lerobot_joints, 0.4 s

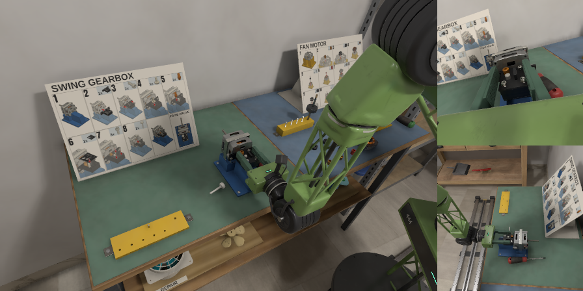R joints -12 42 134 -115 89 -3, 765 -77 115, 60 -80 0, -80 -60 1, 46. Torso joints 562. Base. Camera 794 537 680, 7 -74 -67, -98 -16 8
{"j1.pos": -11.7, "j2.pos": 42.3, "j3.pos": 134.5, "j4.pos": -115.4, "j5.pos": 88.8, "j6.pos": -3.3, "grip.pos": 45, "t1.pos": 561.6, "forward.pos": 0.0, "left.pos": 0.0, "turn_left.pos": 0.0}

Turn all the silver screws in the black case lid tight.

{"j1.pos": -13.8, "j2.pos": 42.0, "j3.pos": 136.9, "j4.pos": -113.1, "j5.pos": 89.7, "j6.pos": -1.2, "grip.pos": 43, "t1.pos": 561.6, "forward.pos": 0.3, "left.pos": 0.1, "turn_left.pos": 0.1}
